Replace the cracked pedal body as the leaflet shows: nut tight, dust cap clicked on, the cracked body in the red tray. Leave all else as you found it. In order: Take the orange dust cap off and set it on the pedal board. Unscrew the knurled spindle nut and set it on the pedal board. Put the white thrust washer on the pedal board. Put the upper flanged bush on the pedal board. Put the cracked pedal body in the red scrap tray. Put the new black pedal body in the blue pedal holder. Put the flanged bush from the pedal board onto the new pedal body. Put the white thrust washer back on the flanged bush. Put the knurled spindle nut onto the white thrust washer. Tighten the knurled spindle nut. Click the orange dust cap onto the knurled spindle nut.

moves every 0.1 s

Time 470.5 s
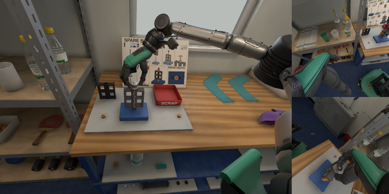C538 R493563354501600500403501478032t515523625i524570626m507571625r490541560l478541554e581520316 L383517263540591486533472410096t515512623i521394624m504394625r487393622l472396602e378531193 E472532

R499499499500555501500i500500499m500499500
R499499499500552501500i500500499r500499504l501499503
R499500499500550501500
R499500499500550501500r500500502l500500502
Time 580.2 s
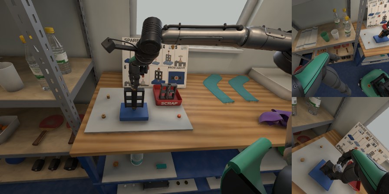C538 R493563354499600500483500599020t515529624i524565625m506562625r490541557l478541551e584510312 L383517263540591486533472410096t515512623i521394624m504394625r487393622l472396602e378530193 E472532

R501501499500555498500
R501501499500555498500m500494498r500502499e448481511
R500501499500554499500
R500500499500554499500
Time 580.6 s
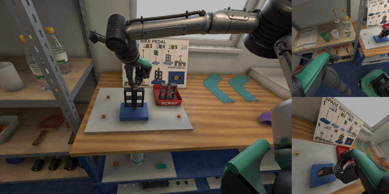C538 R493563354499600500557500582019t514528624i524564625m506561625r490543556l478541551e564502316 L383517263539591486533472410096t515512623i521394624m504394625r487393622l472396602e378531193 E472532

R500500499500554499500e453497505
R499501499500554499500e453493500
R499500499500554499500e457492496
R499500499500554500500e463498497
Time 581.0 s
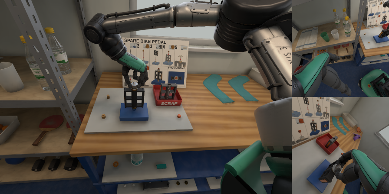C538 R492563353500600500598500519019t514528624i524564625m506560625r490543556l478541551e545500317 L383517263539591486533472410096t515512623i521394624m504394625r487393622l472396602e378531193 E472532

R499500499500541500500
R500500500500520500500t502511497m500497499
hold
R501500500500500500500t502507499i499496499m500498500
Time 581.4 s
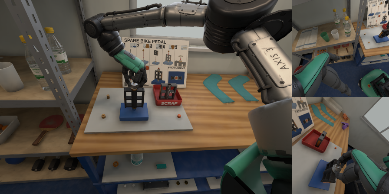C538 R492563353500600500600500491019t513528624i524564625m506561625r490543556l478541551e539501317 L383517263539591486533472410096t515512623i521394624m504394625r487393622l472396602e378531193 E472532

Rt503508498m500498499
R501500500500499500500t501504499i500498499m500499499
R501500500500497500500t500501500i501500500m500500499
R501500500500489500500t500499500i500501500m500501500
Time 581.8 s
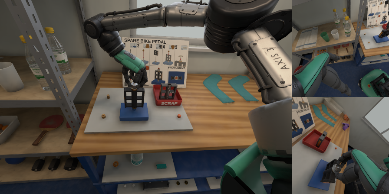C538 R492563353500600500600500493021t514527624i524565625m506561625r490543556l478541551e540501317 L383517263540591486533472410096t515512623i521394624m504394625r487393622l472396602e378531193 E472532

R501500500500479500500t500499500i500502500m500502500
R501500501500466500500t500498500i499502500m500503500e517491497
R501500501500453501500t500497500i500503500m500504500
R502499501500446501500i500503500e536488494
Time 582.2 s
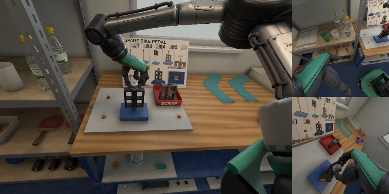C538 R492563353500600500588500547027t513524624i524568625m506565625r490543556l478541551e547498316 L383517263540591486533472410096t515512623i521394624m504394625r487393622l472396602e379531193 E472532

R502499501500444501500i500502500m500504500r500499502l500499502
R501499501500444500500t501500500m500504500r500498504l500499503
R501500501500443500500r500497505e552506493
R500500501500443501500r500499506l501499505
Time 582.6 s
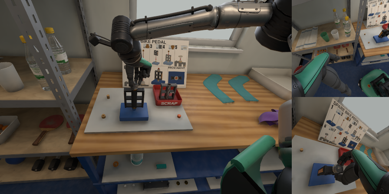C538 R493563354501600500527500596031t514523624i524569625m506569625r490540560l478540554e565498313 L383517263540591486533472410096t515512623i521394624m504394625r487393622l472396602e378531193 E472532

R500500500500443501500e556529494
R500499500500444502500r500500504l501499504
R501499501500444502500l500500502
R500499502500445502500
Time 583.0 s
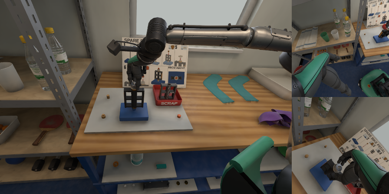C538 R492563354501600500458501591031t514524624i524569625m506569625r490540565l479539559e586510310 L383517263540591486533472410096t515512623i521394624m504394625r487393622l472396602e378531193 E472532

R500499502500448501500t501500500i500501500r500500501l500500501e521519493
R500499502500450501500
R499499501499451502500
R499499501499451502500e493520511
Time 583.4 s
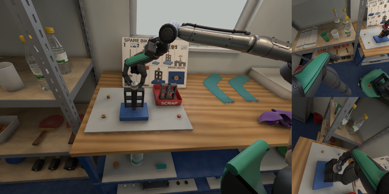C538 R492563354501600501405501532031t515524624i524570625m506569625r490540566l479539560e591516309 L383517263540591486533472410096t515512623i521394624m504394625r487393622l472396602e378531193 E472532

R500500501499448501500
R500500501499445501500
R498499500498443501500
R497499499498443500500
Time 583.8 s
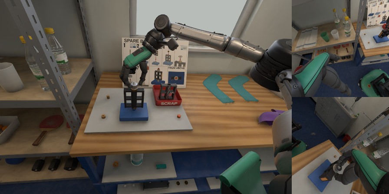C538 R492563354500600501410501456031t515524624i524570625m506569625r490540566l479539560e580522317 L383517263539591486533472410096t515512623i521394624m504394625r487393622l472396602e378531193 E472532

R498500498499443500500e449501519
R498500498499443500500
R498500498499443500500e442496511
R498500498499447500500
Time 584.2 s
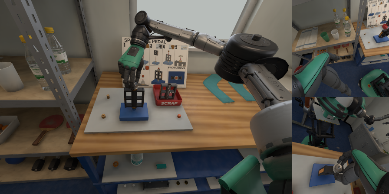C538 R491563354499600501470501405031t515524624i524570625m506569625r490540566l479539560e559522323 L383517263539591486533472410096t515512623i521394624m504394625r487393622l472396602e378531193 E472532

R499498498499466499500
R500499498499486499500
hold
hold
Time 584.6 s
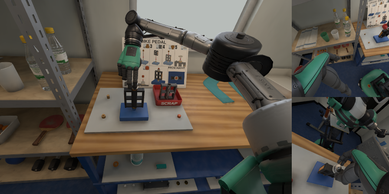C538 R491563353499600500490500400031t515524624i524570625m506569625r490540566l479539560e551522324 L383517263539591486533472410096t515512623i521394624m504394625r487393622l472396602e378531193 E472532

R500500500
hold
Rt500505500i500496500m500496500
R499500500500502499500
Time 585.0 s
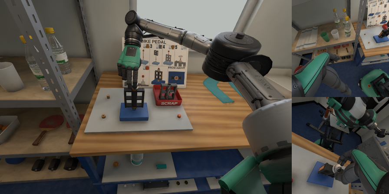C538 R491563354500600500490500401027t515526625i524568625m506567625r490540566l479539560e551522324 L383517263540591486533472410096t515512623i521394624m504394625r487393622l472396602e378531193 E472532

R500500500500503499500t500505500i500496500m500496500
R500500500500504500500t500499500i500496500m500496500
R500499499500506500500i500496500m500496500e506497499
R500499499500510500500i500501500m500496501
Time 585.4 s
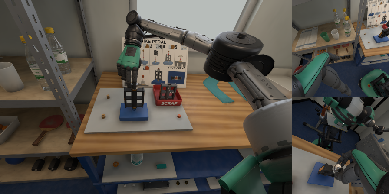C538 R491563353501600500484500401023t515525625i524565625m506563625r490540566l479539560e552521324 L383517263540591486533472410096t515512623i521394624m504394625r487393622l472396602e378531193 E472532

R501499501500519500500i500501500m500496501
R502500501500530500500m500495500
R502500501500541500500t500505499i500497500m500498499e541499494
R502499502500549500500t501510498i499495499m500496497r500500498l500500498
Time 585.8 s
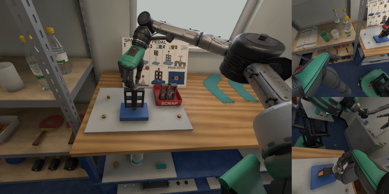C538 R491563354501600500440501420022t514526624i524564626m507562626r490540566l479539560e562521323 L383517263540591486533472410096t515512623i521394624m504394625r487393622l472396602e378531193 E472532

R503499502500554500500t501513497i499494498m499494496r500500497l501500497
R503499501500555500500e552498481
R503499500501555501500t502510498m499492497r500500497l501501497
R502499500501555501500i499494498r500500497
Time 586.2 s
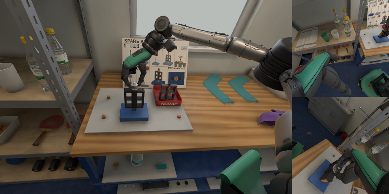C538 R492564354502600500403502475020t514529624i524565625m506562625r490540563l479539556e582521316 L383517263540591486533472410096t515512623i521394624m504394625r487393622l472396602e378531193 E472532

R502500500500553500500r500500497l500500498e531494480
R502500499500551500500r500500497l500500498
R502500499501550500500
R501500499501550500500i499493499r500501497l500501498
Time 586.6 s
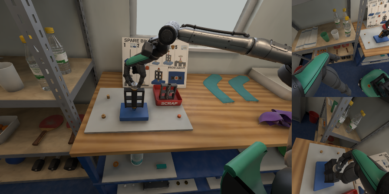C538 R492563354500600500416500554019t514529624i524565625m506561625r491540559l479540553e591518310 L383517263540591486533472410096t515512623i521394624m504394625r487393622l472396602e378531193 E472532

R501500499501550499500
R501500499500552499500e482479505
R501501499500554499500i499493498m500494498r499501499l500501499
R501500499501555499500
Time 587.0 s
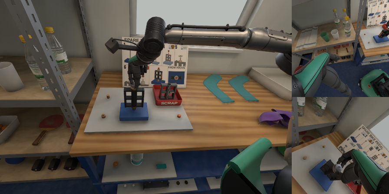C538 R492563354500600499465501594019t514528624i524564626m506561625r490541557l479541552e585511311 L383517263539591486533472410096t515512623i521394624m504394625r487393622l472396602e378531193 E472532

R501500499501555498500e454477513
R500500499501555498500r500501499
R500500499500555498500e446483510
R500500499500555498500
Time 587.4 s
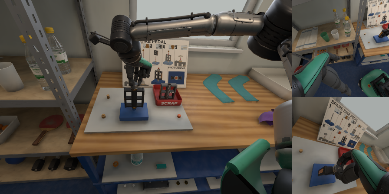C538 R492563354499600500540501592019t514528624i524564625m506560625r490542556l478542551e566503316 L383517263539591486533472410096t515512623i521394624m504394625r487393622l472396602e378531193 E472532

R499500499500555498500
R499501498500555498500m500496498e453495502
R499501498500555499500e454491497
R499500498500555499500e458494496
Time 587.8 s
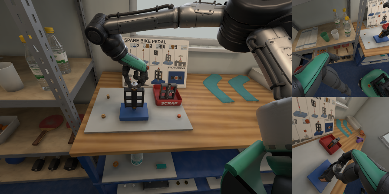C538 R492563353500600500596500528019t514528624i524564625m506560625r490542556l478542551e547501317 L383517263539591486533472410096t515512623i521394624m504394625r487393622l472396602e378531193 E472532

R499500499500549499500e466499497
R499500499500530499500
hold
R500499499500502500500
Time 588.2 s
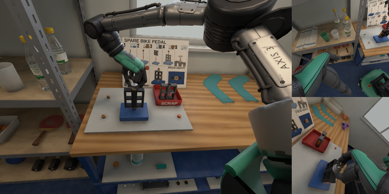C538 R492563353500600500600500491019t514528624i524564625m506560625r490542556l478542551e539501316 L383517263539591486533472410096t515512623i521394624m504394625r487393622l472396602e378531193 E472532

hold
R500500500t502507498i499495498m501498499r500501500
Rt501505499i499497499m500499500
R500500500500498500500t500501500i500499500m500499500r500500499
R500500500500494500500t500499500i500501500m499500500r500499500
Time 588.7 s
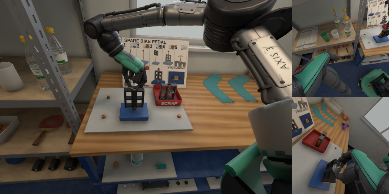C538 R492563353500600500600500493021t514527624i524565625m506561626r490543556l478542551e539501316 L383517263540591486533472410096t515512623i521394624m504394625r487393622l472396602e378531193 E472532

R501500500500484500500t500499500i500501500m500501500
R501500501500472500500t500498500i500502500m500502500
R501500501500459501500t500498500i500502500m500503500e522487495
R501499501500449501500t500496500i500504500m500507500r500500502l500499501
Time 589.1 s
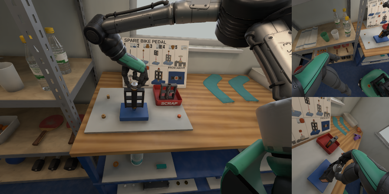C538 R492563353500600500593500538026t514525624i524567625m506564625r490542556l478542551e544498315 L383517263540591486533472410096t515512623i521394624m504394625r487393622l472396602e378531193 E472532

R502499501500445500500t500498500i500503500m500507500r500500504
R502499501500444500500r500499503l500498505e546497495
R501500501500443501500m501502500r500498506l500499504e553509497
R501500501500443501500t501501500r500499505
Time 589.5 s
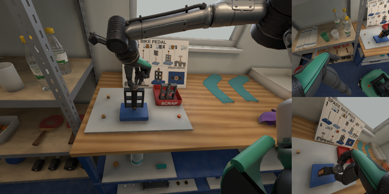C538 R492563354500600500537500593032t514523624i524570625m506570626r490540562l478540556e562497314 L383517263540591486533472410096t515512623i521394624m504394625r487393622l472396602e378531193 E472532

R501500501500444501500r500500504l501500502
R500499501500444501500r500500502
R500499501500443501500r500500502l500500502
R500499501499444501500l500500502e539526489
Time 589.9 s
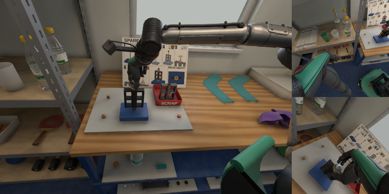C538 R492563354501600500467500594031t515524624i524570625m507570626r490540565l479539558e583508311 L383517263540591486533472410096t515512623i521394624m504394625r487393622l472396602e378531193 E472532

R500499501499447502500
R500499501499450502500
R500500502500451502500
R500499502500451501500e498521508
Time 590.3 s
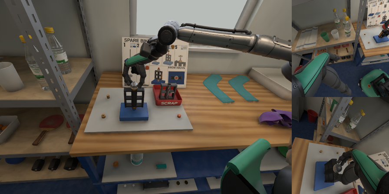C538 R492563354501600501408501540031t515524624i524570625m507570626r490540566l479539559e591515309 L383517263540591486533472410096t515512623i521394624m504394625r487393622l472396602e378531193 E472532

R500499501499449501500e488524515
R500500501498446501500
R499500500498444501500
R497499500498443501500
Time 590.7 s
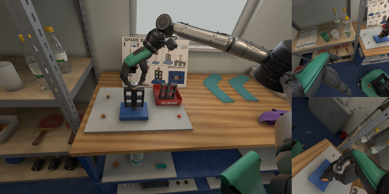C538 R492563354501600501403501475031t515524624i524570625m507570626r490540566l479539559e583522316 L383517262539591486533472410096t515512623i521394624m504394625r487393622l472396602e378530193 E472532

R497500499499443501500e450502521
R498500498499443500500
R498499498499443500500e442495513
R498500498499443499500
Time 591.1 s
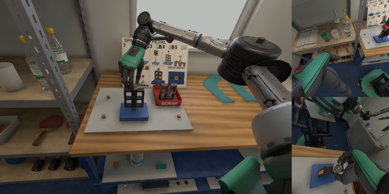C538 R491563354500600501451501413031t515524624i524570625m507570626r490540566l479539559e562523323 L383517263539591486533472410096t515512623i521394624m504394625r487393622l472396602e378531193 E472532

R499499498499455499500
R499500498499477499500
R500500499499493499500
Re497495499
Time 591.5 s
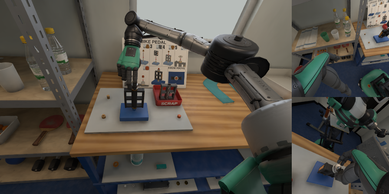C538 R491563354500600500490500400031t515524624i524570625m507570626r490540566l479539559e551523324 L383517263540591486533472410096t515512623i521394624m504394625r487393622l472396602e379531193 E472532

hold
R500499500
hold
R500499500500501500500t500505500i500495500m500494500
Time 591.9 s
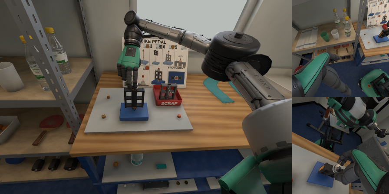C538 R491563353500600500490500400031t515524624i524570625m507570626r490540566l479539559e550521324 L383517263540591486533472410096t515512623i521394624m504394625r487393622l472396602e378531193 E472532

R501499500500502500500
R501499500500503500500t500505500i500495500m500494500
R500500500500504500500t500499500i500495500m500494500
R500500500500507500500i499499500m500494500
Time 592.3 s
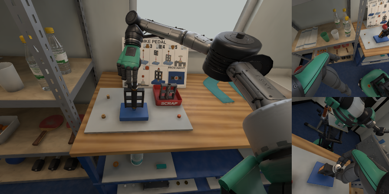C538 R491563354500600500486500401022t515526625i525564626m507562626r490540566l479539559e551521324 L383517263540591486533472410096t515512623i521394624m504394625r487393622l472396602e378531193 E472532

R501500500500510500500t500504499i499498499m500499499
R501500501500519500500t501510498i499497499m500499498r500500499
R501500501500530500500t502514497i499495499m499497498r500500497l500500497
R502499501500541500500l501500497
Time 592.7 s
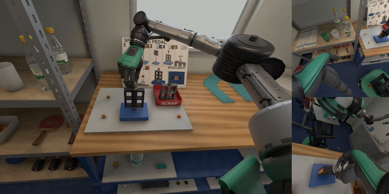C538 R491563354501600500454500411020t514529624i524565626m506562625r490540564l478539557e558522323 L383517263540591486533472410096t515512623i521394624m504394625r487393622l472396602e378531193 E472532

R502499500500549500500i499493498m500495498r500500497e550499489
R502499500500553500500m500495498r500500497l501501498
R502499500500554500500l500500498
R502500500500555500500r500500497l500500498e546497480
